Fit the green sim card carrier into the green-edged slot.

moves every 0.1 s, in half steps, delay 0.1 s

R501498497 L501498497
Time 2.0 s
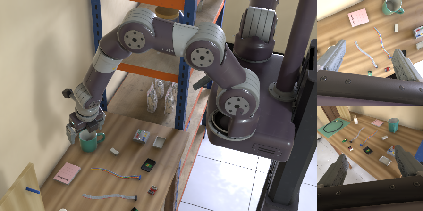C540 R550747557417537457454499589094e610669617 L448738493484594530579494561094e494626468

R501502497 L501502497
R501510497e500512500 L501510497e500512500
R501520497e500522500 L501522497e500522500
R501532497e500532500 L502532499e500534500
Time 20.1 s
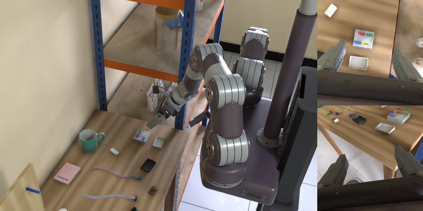C540 R551797557417537457454499589094e610719617 L505781560446582519532500595094e545675513

hold
hold
hold
hold
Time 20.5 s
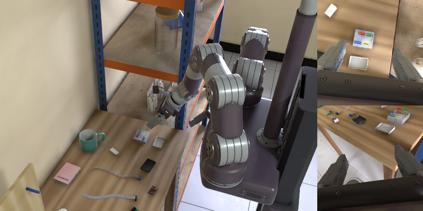C540 R551797557417537457454499589094e610719617 L505781560446582519532500595094e545675513

hold
hold
hold
hold
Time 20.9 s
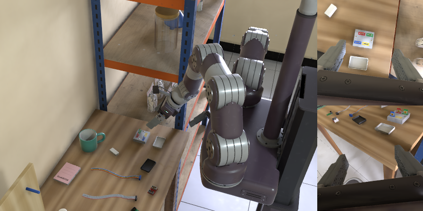C540 R551797557417537457454499589094e610719617 L505781560446582519532500595094e545675513

done
